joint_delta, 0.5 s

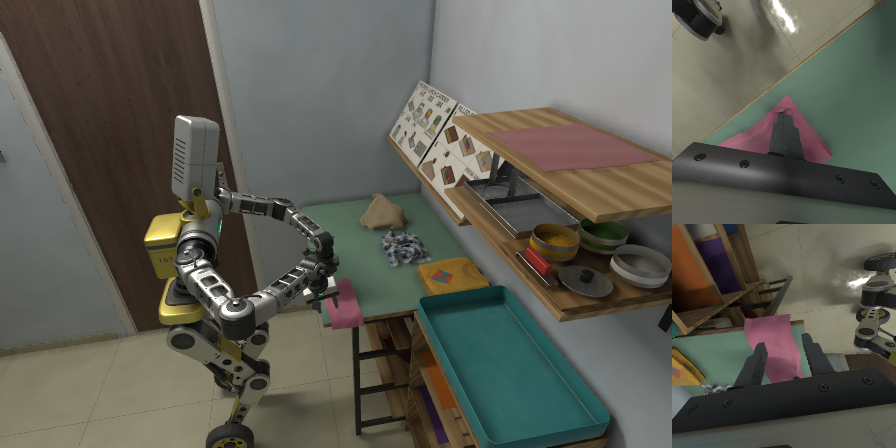R joints 95 64 -101 112 87 -68 -42, 446 -245 893, 20 17 -96, -98 0 -21, 49. L joints 70 6 -83 72 70 -88 14, 473 -16 798, 0 0 -100, 77 64 0, 0. Torso joints 366. Base. Camera 359 -1208 1826, 12 84 -53, 99 -17 -5

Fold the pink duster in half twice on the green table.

R500500500500500500500500 L494546484576502505534500 B500500500
